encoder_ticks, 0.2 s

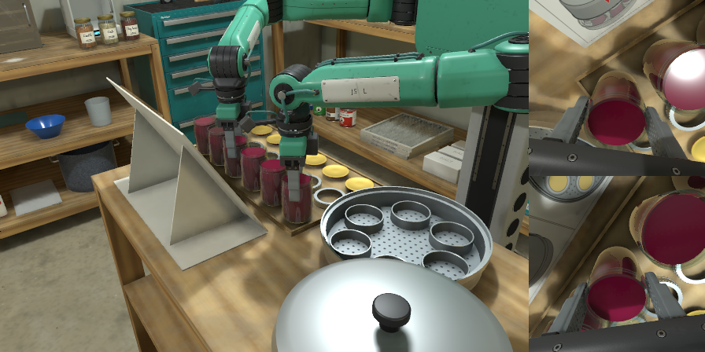R joints 93 40 -102 86 -87 80 -92, 665 -248 862, 0 0 -100, -67 -74 0, 65. L joints 90 11 -98 73 92 -82 19, 665 -3 862, 0 1 -100, -68 -74 -1, 65. Torso joints 570. Base. Camera 1136 624 1326, -47 -74 -49, -83 56 -5
3101,2502,884,3022,1055,2953,998,65,3068,2175,931,2874,3092,1110,2260,65,570,0,0,2048

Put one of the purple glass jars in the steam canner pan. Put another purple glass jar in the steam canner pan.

3120,2507,894,3030,1065,2974,1000,56,3083,2182,943,2887,3097,1097,2266,56,571,0,0,2048
